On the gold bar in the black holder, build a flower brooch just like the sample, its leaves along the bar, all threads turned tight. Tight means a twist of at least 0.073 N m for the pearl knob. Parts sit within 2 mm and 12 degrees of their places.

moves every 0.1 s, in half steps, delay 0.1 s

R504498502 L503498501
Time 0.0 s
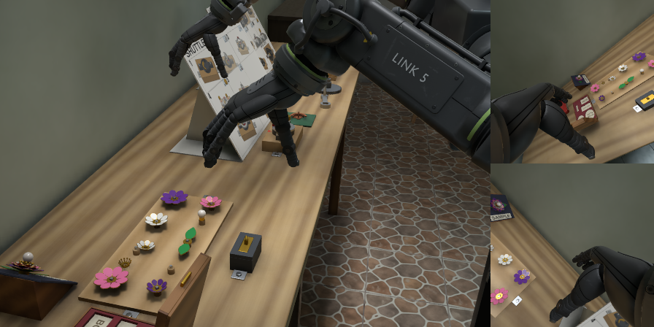C526 R481574503500600500401500515080t513490603i518589604m503590605r489590602l476588586e550519560 L507570399500600500599500485080t513510603i518411604m503410605r489410602l476412586e579551344

B495500500
B483500500
B470500500
B467500500
R512494500 L513494501 B476500500
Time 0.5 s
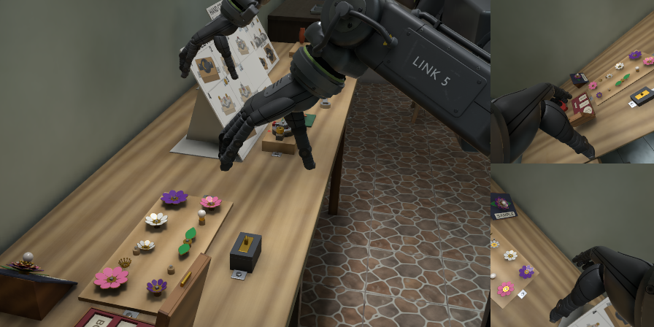C526 R489575502501600500401501515080t513490603i518589604m503590605r489590602l476588586e557519560 L514570398501600500599499485080t513510603i518411604m503410605r489410602l476412586e586551343

hold
hold
hold
hold
hold
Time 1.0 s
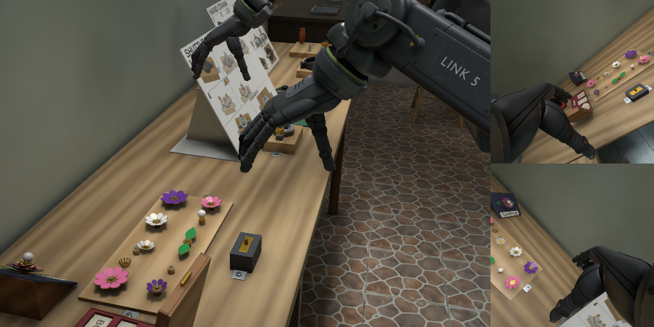C526 R492575502501600500401501515080t513490603i518589604m503590605r489590602l476588586e562519558 L517570397501600500599499485080t513510603i518411604m503410605r489410602l476412586e591551342

hold
hold
hold
hold
hold
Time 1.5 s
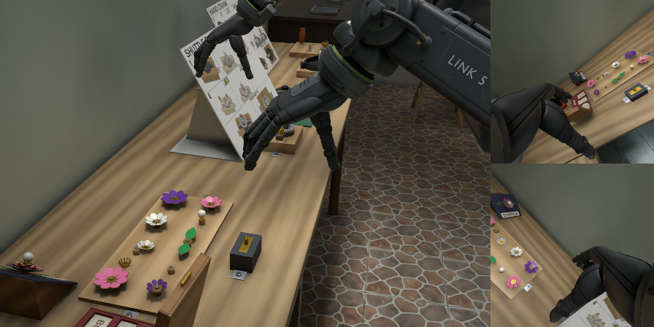C526 R493575501500600500401500515080t513490603i518589604m503590605r489590602l476588586e562519559 L519570397500600500599500485080t513510603i518411604m503410605r489410602l476412586e591551342

hold
hold
Li499500500m500504500r500501500
R501500502 Li498500500m500524497r500515501l500505502
Li496500500m501545480r500540492l503528506
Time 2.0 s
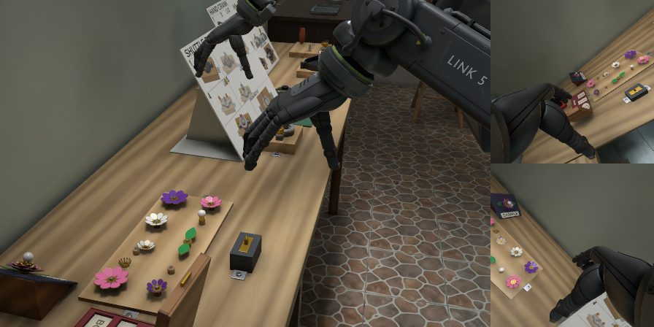C526 R493574501500600500401500515080t513490603i518589604m503590605r489590602l476588586e562519559 L519569397500600500599500485080t513510603i517411604m503413605r489411602l476412586e591551342

Li496500500m501546466r502554468l506550491
Lm501529461r502540454l506549467
Lm501511475r502518461l502529460
Lr501502481l501507473
Lm500501497l501499490
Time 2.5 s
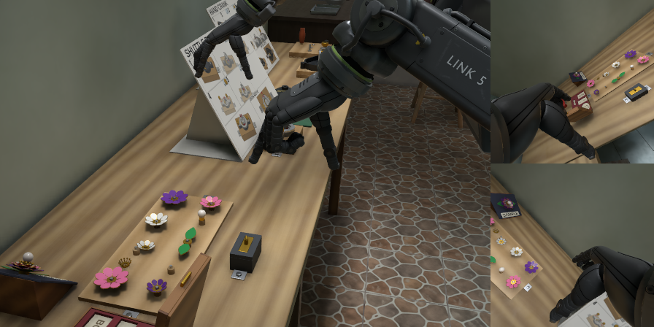C526 R493574501500600500401500515080t513490603i518589604m503590605r489590602l476588586e562519559 L519569397500600500599500485060t513511603i513412604m505463565r491466558l482469556e591551342

Lr500500499l501499497
L503500501m500500499
L501502497502498499500
L497506492504494499500l500500499
L493512486506490498500
Re499500498 L488518479511486498500e506522498
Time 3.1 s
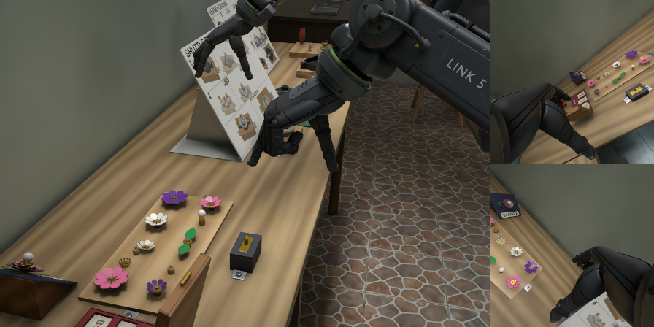C526 R493575501500600500401500515080t513490603i518589604m503590605r489590602l476588586e562519559 L518571396501600502599499488060t513511603i513412604m505463563r492466556l482467550e592552342

L486526476513482498500e509528499
L482532476517480496500e506540501
L479542478518480495500e504546502
L475548483521480496500e496552508
L471558493524480493500e491556511
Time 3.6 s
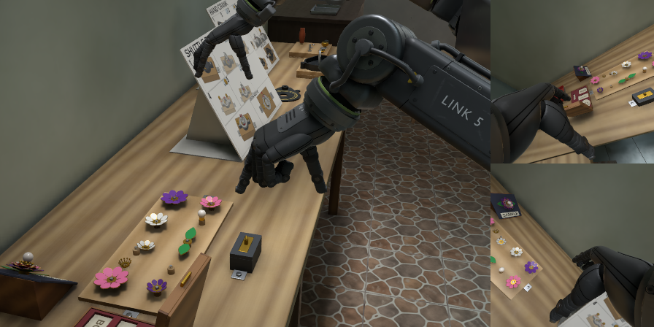C526 R493574501500600500401500515080t513490603i518589604m503590605r489590602l476588586e562519558 L514577391503599513600497500060t513511603i513412604m505463563r492466556l482467550e593558342

L467568505524482493500e484564515
L461572521526486492500e473566520
L457576540525490491500e460566526
L452576562523494492500e447566535
L451574585521498491500e434560541
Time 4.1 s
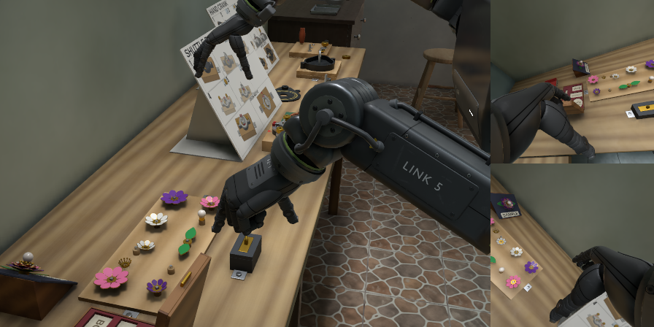C526 R493575501500600500401500515080t513490603i518589604m503590605r489590602l476588586e562519559 L506592395507595532599490510060t513511603i513412604m505463563r492466556l482467550e589571345

L449568605517504493500e422552549
L449560620511508495500e414538554
L451550630505512497500e407524559
L456540637498516501500e404506561
L461532633492518503500e402492562
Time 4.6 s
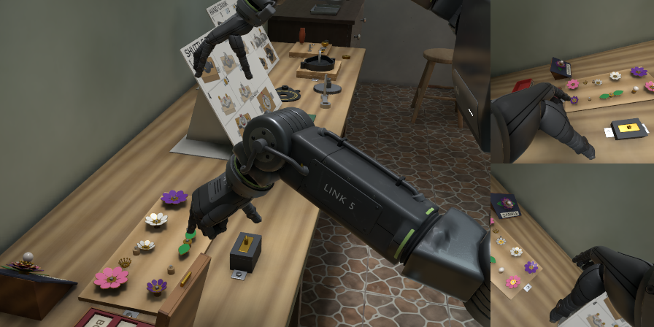C526 R493574501500600500401500515080t513490603i518589604m503590605r489590602l476588586e562519559 L495605418514591540599483504060t513511603i513412604m505464563r492466556l482467550e573581355

L465524626486520507500e405478563
L469516614482520509500e409464562
L471510598477518513500e416454562
L472504581474516515500e428446554
L472500564472514516500e438442551
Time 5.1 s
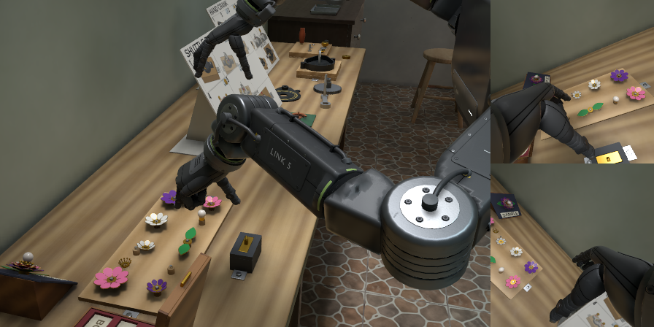C526 R493574501500600500401500515080t513490603i518589604m503590605r489590602l476588586e562519559 L486611443513596524599488491060t513511603i513412604m505464563r492466556l482467550e550574370

L474498548472512516500e445440548
L474494534475510516500e455442541
L475492521477508515500e465448535
L477490513480506513500e474456529
L483490507483504511500e481464522
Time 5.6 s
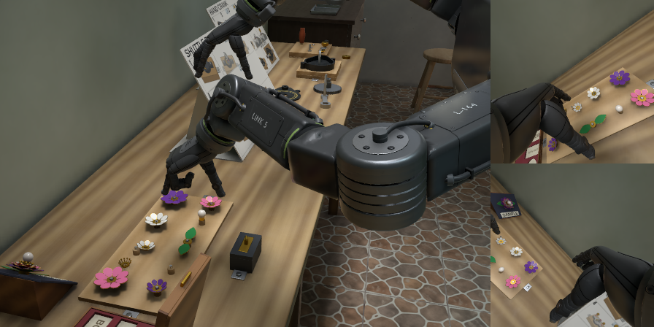C526 R493575502500600500401500515080t513490603i518589604m503590605r489590602l476588586e562519559 L481610449505600507599496486060t513511603i513412604m505464563r492466556l482467550e542564377

L487492502489502509500e487472516
L494496502493502507500e492486510
hold
L503498501498500501500
hold
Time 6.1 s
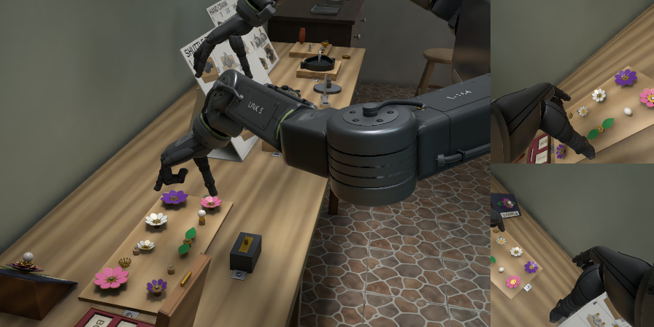C526 R493575502500600500401500515080t513490603i518589604m503590605r489590602l476588586e562519559 L478610450500600500599500484060t513511603i513412604m505464563r492466556l482467550e539559380

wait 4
L503498501
hold
hold
L503522501t500495501i500505501
L503546501t500491500i500510496
L503570501t500489496i500512492
L503580501t500487489i500509489
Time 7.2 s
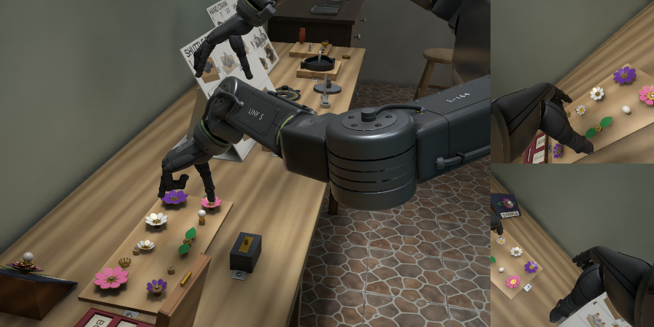C526 R493574502500600500401500515080t513490603i518589604m503590605r489590602l476588586e562519559 L478614450500600500599500484049t513504604i513421605m505464563r492466556l482467550e539560380

L503582501t500488487i500509488
L503580501t500489490i500510493
L504568499t501489495i501511496e502528511
L504550499i500504500
L503528498t501493498i501506498m500500499r500500499l500500499
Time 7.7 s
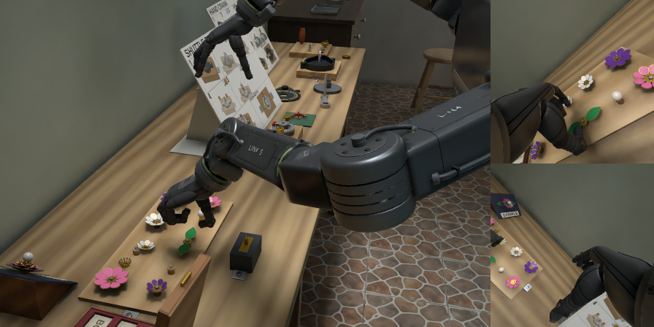C526 R493574501500600500401500515080t513490603i518589604m503590605r489590602l476588586e562519559 L478631450500600500599500484023t513486591i514437591m505463563r492466556l482467550e540568382

L503512501t500501500i500502500m500500499l501500500
Lt500499500i501503500m500500499l501500500
Li500503501m500500501l500500501
Lt500497500m500500501
Lt500497499i500502499
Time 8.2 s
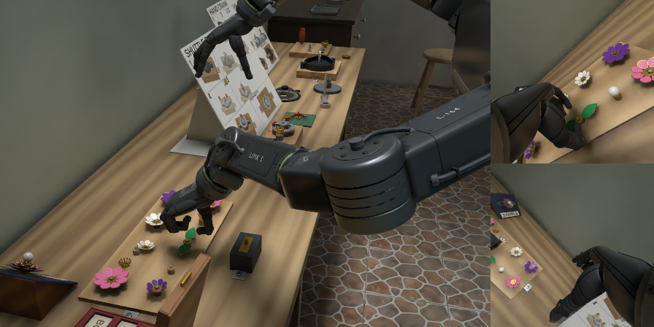C526 R493575502500600500401500515080t513490603i518589604m503590605r489590602l476588586e562519559 L479633450500600500599500484017t514482590i514441591m505464562r492467555l482467550e540570383

Lt500492498i501507497m500500498r500499498l500500498
Lt500499500i500500501m500500499r500500501l501500500
Lt500498500i500502500r500500501
Lt500502501i499497501m500500501l500500501
Li500498500
hold
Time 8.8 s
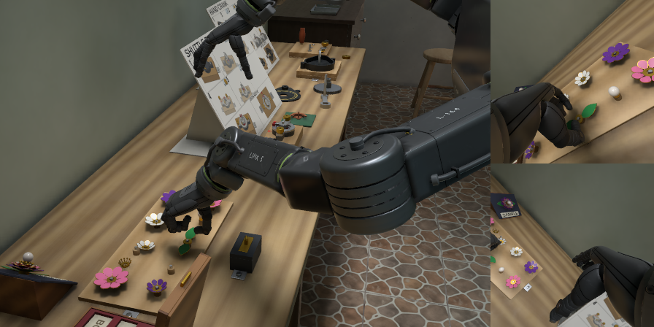C526 R493575502500600500401500515080t513490603i518589604m503590605r489590602l476588586e562519559 L479633450500600500599500484012t514479590i514443591m505464562r492466556l482467550e540570383

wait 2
L500506500
L499512498500502500500
L499518498
L500518500
L502516499
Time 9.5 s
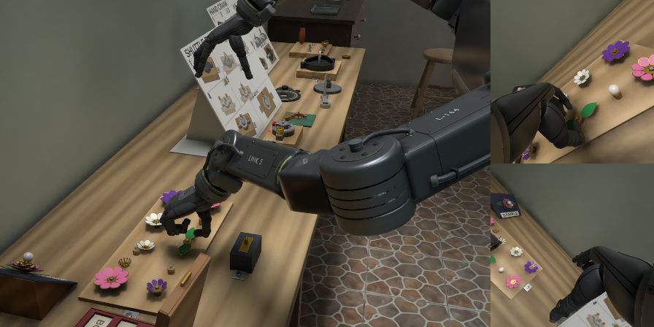C526 R493575502500600500401500515080t513490603i518589604m503590605r489590602l476588586e562519559 L478635449500600500599500484013t514479590i514442591m505464562r492466556l482467550e540570383

L502512499t500498500i500502500
L502508499t500495500i500504500
Li500505500
L501502502t501496500i501505500
Li501505500
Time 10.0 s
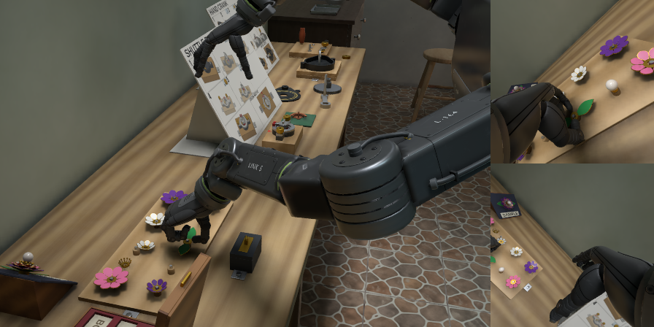C526 R493575502500600500401500515080t513490603i518589604m503590605r489590602l476588586e562519559 L478638449500600500599500484008t514476590i515445591m505464562r492466556l482467550e540572384

Li500505500
Lt500502500i500505500
Li500501500
Lt500498499i500502499m500500499r500500499l500500499
Lt500496498i500503498m500500497r500500497l501500498
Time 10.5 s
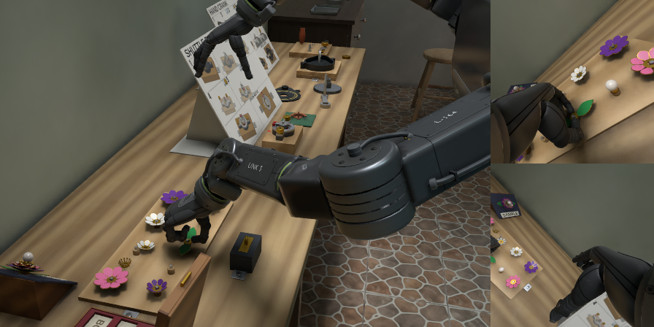C526 R493575502500600500401500515080t513490603i518589604m503590605r489590602l476588586e562519559 L478638450500600500599500484005t515475590i515451592m505464562r492466556l482467550e540572384

L504498499t501495498i501504498
L503494501m500500497l501500498
L503492501t500496499m500500497r500500498l501500498
L503488501r500500498
L503484501m500500497r500500498l500500498
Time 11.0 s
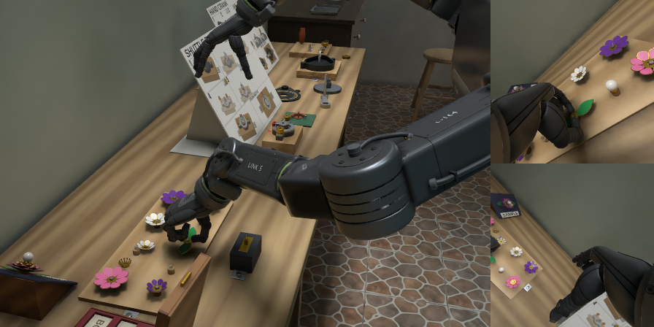C526 R493575502500600500401500515080t513490603i518589604m503590605r489590602l476588586e562519559 L478638450500600500599500484005t515474590i515450592m505463558r492466553l483467548e540572384

L506474498
L512464497500502500500m500500498r500500498l500500498
L526456492500504500500
L546454489
L562460485500504500500e519476456
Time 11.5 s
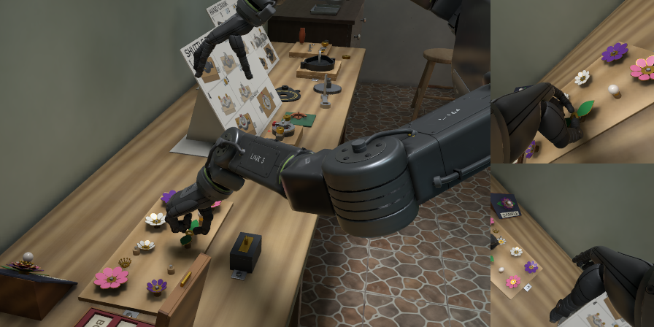C526 R493575502500600500401500515080t513490603i518589604m503590605r489590602l476588586e562519559 L480632449500600500598500483005t514475591i516451592m505463555r492467550l482467545e541570381

L574468482500506500500
L581476481
L584486478499506498500
L581494481
L576500481501506497500
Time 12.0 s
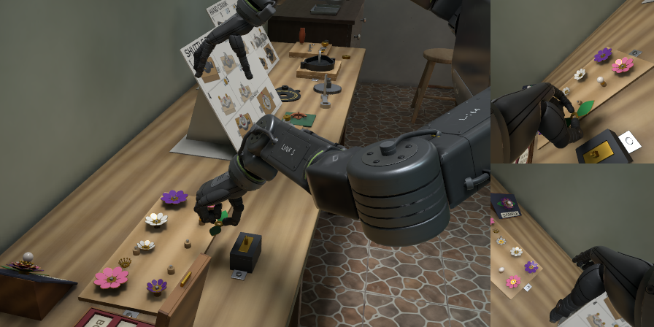C526 R493574501500600500401500515080t513490603i518589604m503590605r489590602l476588586e562519559 L496625445499600500598501479005t514475591i516451592m505463555r492467549l482467545e548566370

L559506485
L539512491499506498500
L519516497
L507514500500504500500i500503499m500499500r500499500l500499500
Lt501497499m500499501
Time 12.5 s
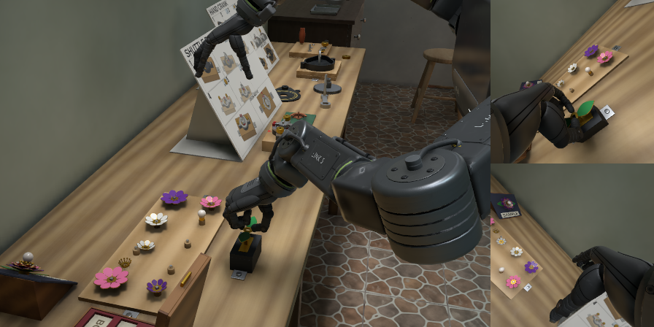C526 R493574501500600500401500515080t513490603i518589604m503590605r489590602l476588586e562519559 L505627443500600500597500476005t514475591i516451592m505463555r492467549l482467545e551567366

hold
Lm500500502r499499501l500500501
hold
hold
L500500500503504498500
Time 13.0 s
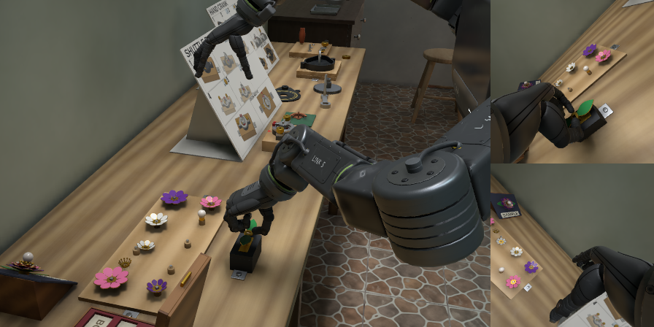C526 R493574501500600500401500515080t513490603i518589604m503590605r489590602l476588586e562519559 L505628443500600500597500475005t515475591i515451592m505463557r491465550l482467546e551567366

L499500498505506497500
L496500498508508497500
L497500499508508497500
L497506499
L500514500503502498500
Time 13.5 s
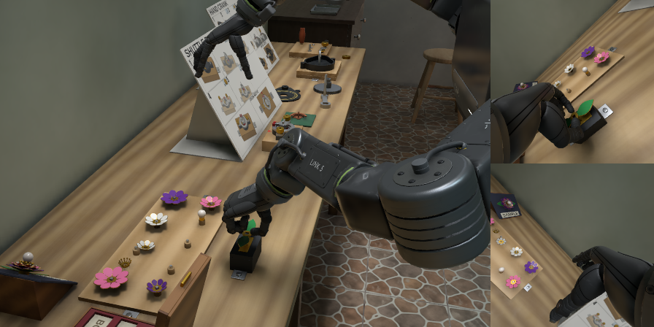C526 R493574501500600500401500515080t513490603i518589604m503590605r489590602l476588586e562519559 L504629442502600504596500470005t515475591i515451592m505463557r491465550l482467546e553567365

L503518501
L503520501e496502505
L503516501
L502514499
L503510501
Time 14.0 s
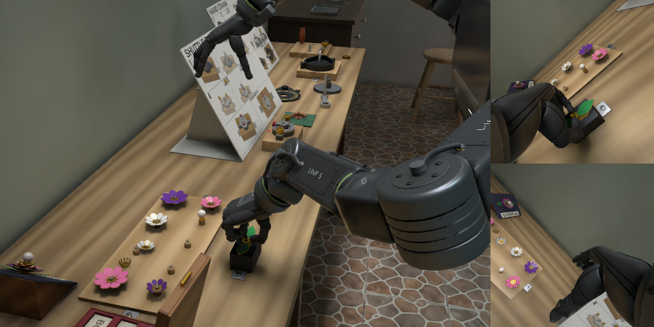C526 R493574501500600500401500515080t513490603i518589604m503590605r489590602l476588586e562519559 L504632442503600505595499470005t515475591i515451592m505463557r491465550l482467546e553568365

hold
L501502502
hold
hold
Lt500498499i501502499
Lt500499500i500501500
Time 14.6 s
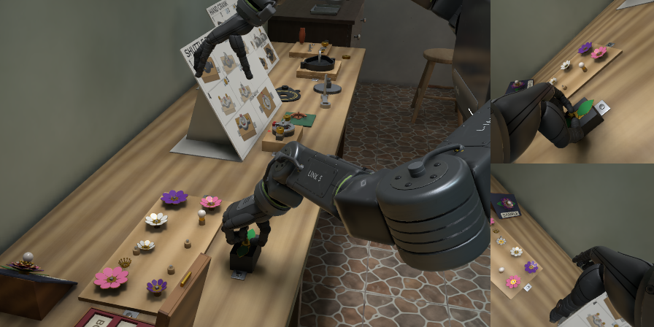C526 R493574501500600500401500515080t513490603i518589604m503590605r489590602l476588586e562519559 L504634442503600505595499470005t515475591i515451592m505463557r491465550l482467546e552568365

L503498501t500501500i500499500
Lt500502500i499498500
Lt500503500i500497500
Lt499505500i499493500m500500502r500500501l500500501
Lt499503500m500501503r500500502
Lt499501500m500501504r500500503l500500502
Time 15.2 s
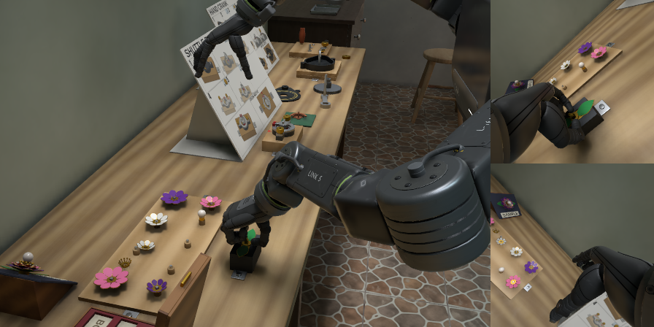C526 R493575501500600500401500515080t513490603i518589604m503590605r489590602l476588586e562519559 L504634442503600505595499470010t515478591i515448592m505463557r491465551l482467546e553568365

Lt500499500m500500503l500500502
Lm500500502
L501496502m500500502r500500502l500500501
L501494502m500500501l501500501
L501490502t500503500i500497500
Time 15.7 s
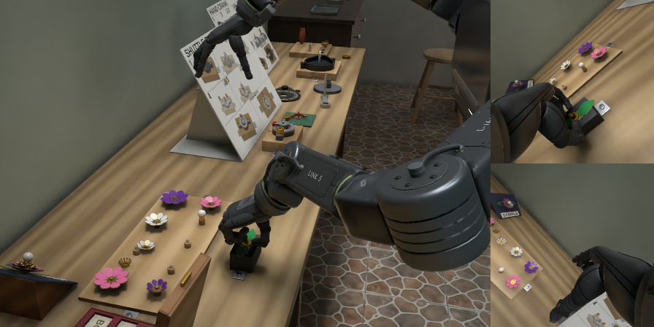C526 R493575501500600500401500515080t513490603i518589604m503590605r489590602l476588586e562519559 L504633442503600505595499470012t514478591i514443592m505464562r491465554l481467549e553568365

L502482503t499508500i499492499r500501501
L497474507500502500500t498511501i498487501l500500501
L485470524498510501500t499514504i499486504
L466470544498518501500
L449474567498524501500i500495503
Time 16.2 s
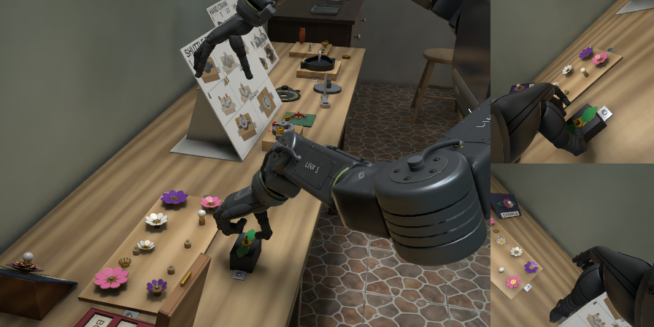C526 R493574501500600500401500515080t513490603i518589604m503590605r489590602l476588586e562519559 L503629444503600505594499467032t513491593i513429594m505464562r491466555l482467550e552567365

L435480583499526503500
L430484594499526503500
L428490598499526503500e441494596
L426494599498526504500
L424500600498526504500
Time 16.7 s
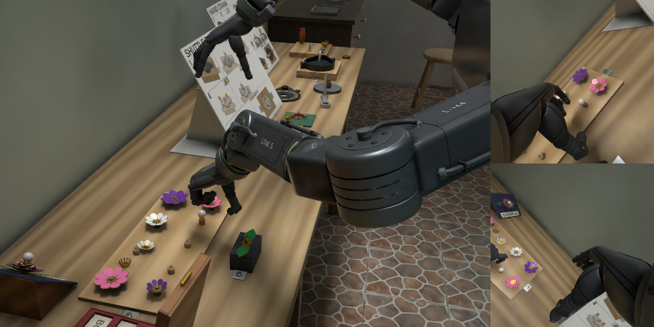C526 R493575501500600500401500515080t513490603i518589604m503590605r489590602l476588586e562519559 L489626462503600503587499450037t513495595i513426596m505464562r491466555l482467550e541566380

L423504598499528506500
L427510596501528504500
L435516586501526504500
L446522574501526504500
L460526552501526504500l501501500
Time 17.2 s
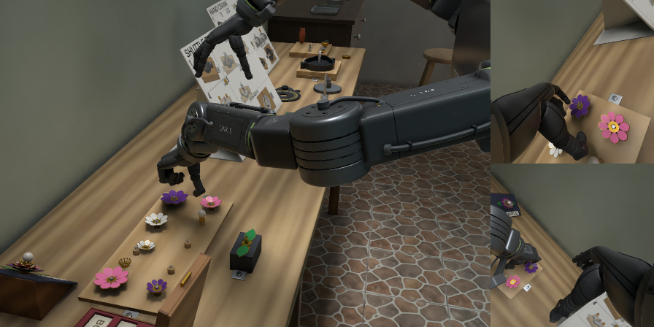C526 R493575502500600500401500515080t513490603i518589604m503590605r489590602l476588586e562519559 L473628482502600502575499434037t513495595i513426596m505464562r491466555l482467550e532566404

L476526533501524504500
L488518515501518504500
hold
hold
Lt499498498i500502497
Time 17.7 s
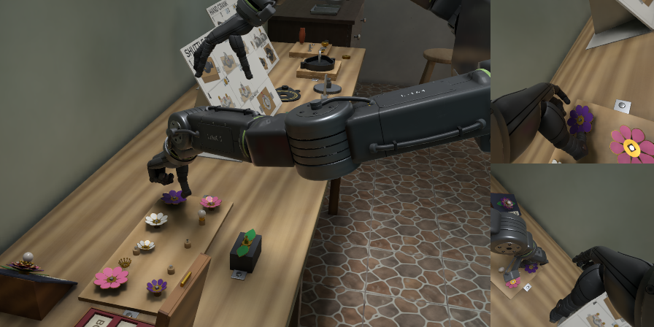C526 R493575502500600500401500515080t513490603i518589604m503590605r489590602l476588586e562519559 L468632488501600502565501424037t513495595i513426596m505464562r491467556l482468550e532571416

Lt499497500i500504500r500500499
Lt500499498i500502498r500499500
Lt500500499
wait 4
L503506498497500499500
L503514498496502501500
L503520498496502501500
L503518498
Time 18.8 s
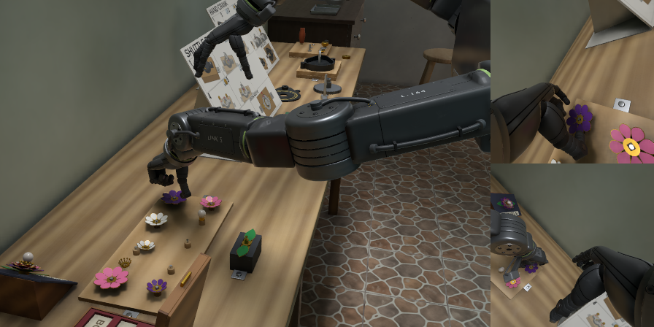C526 R493575502500600500401500515080t513490603i518589604m503590605r489590602l476588586e562519559 L468634487500600500565500424034t513493593i513429594m505464562r491466556l482468550e532571417

L503516498
L503512498t500498499i500502498
L503510498t500494498i500505498
hold
Li500504499
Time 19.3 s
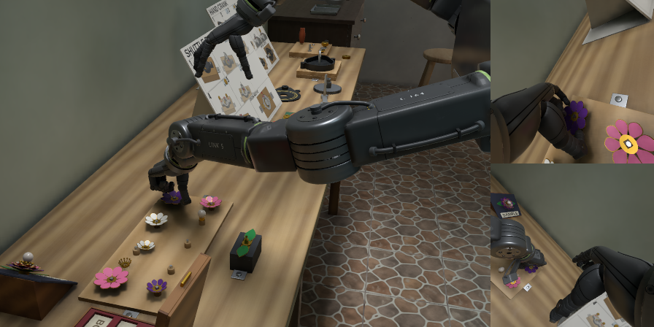C526 R493575502500600500401500515080t513490603i518589604m503590605r489590602l476588586e562519559 L468637487500600499564499423031t513491592i513431592m505464562r491466556l482468550e533573418

L503500501t500500499i500501499
Lt500499500i500502499m500500498r500500498l500499499
Ll500500498
Lt500497500i500503500m500500497r500500498
Lr500500498l500500498
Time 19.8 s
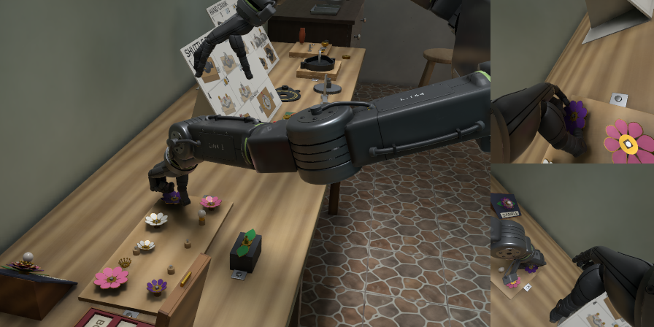C526 R493575502500600500401500515080t513490603i518589604m503590605r489590602l476588586e562519559 L468637487500600499564500423028t513489591i513433591m505463561r491466554l482467549e533573418

hold
L503498498m500500498r500500498
L503496498
L503494498
L502490499
L502484499
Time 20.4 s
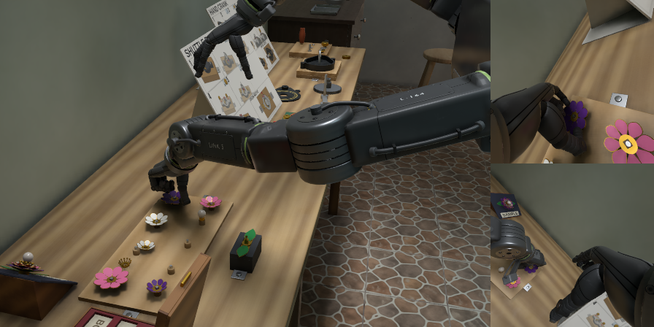C526 R493575502500600500401500515080t513490603i518589604m503590605r489590602l476588586e562519559 L468637487500600499564499423027t513488591i513433591m505463557r492466552l482467547e533573418

L507474496500504500500
L513466487500512500500
L525462472500520500500e495478456
L540460452500524500500
L556464432500524500500
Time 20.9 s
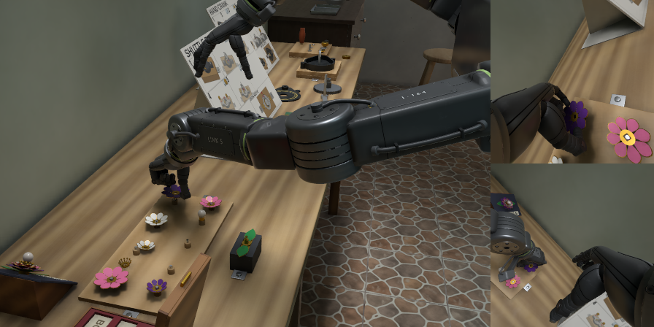C526 R493575502500600500401500515080t513490603i518589604m503590605r489590602l476588586e562519559 L469632486500600499560500420027t513488591i513433591m505463557r492466552l482467547e532571413

L569468416502524499500
L578474408501524497500
L582480403501526497500
L584486402501526497500
L583490400501526497500
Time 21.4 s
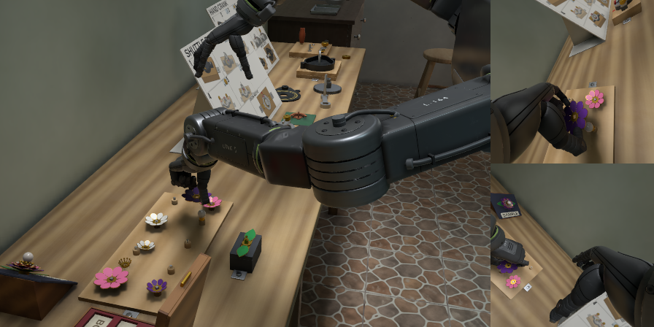C526 R493574501500600500401500515080t513490603i518589604m503590605r489590602l476588586e562519559 L483626469499600500545500411027t513488591i513433591m505463557r492466552l482467547e536567390

L582494403501526497500e555488402
L577498406499526498500
L569500416499526498500
L559504430499524498500
L544508450501524497500
